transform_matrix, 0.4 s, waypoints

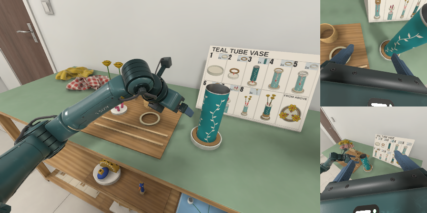R 342 -310 456, 83 48 -29, 51 -86 4, 110. L 520 71 142, 62 -34 -71, -50 -86 -2, 105. Base. Head 14 34. Camera 115 22 416, 80 20 -56, 25 -97 0
right matrix: 0.227 0.515 0.827 0.342 0.187 -0.856 0.482 -0.310 0.956 0.045 -0.290 0.456; gripper: 0.110
left matrix: 0.602 -0.504 0.619 0.520 -0.369 -0.863 -0.344 0.071 0.708 -0.021 -0.706 0.142; gripper: 0.105
base: 0.000 0.000 0.000
head: 0.251 0.600

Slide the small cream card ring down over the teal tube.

right matrix: 0.227 0.514 0.827 0.342 0.187 -0.857 0.481 -0.310 0.956 0.045 -0.290 0.456
left matrix: 0.504 -0.352 0.789 0.570 -0.194 -0.936 -0.293 0.195 0.841 -0.006 -0.540 0.046
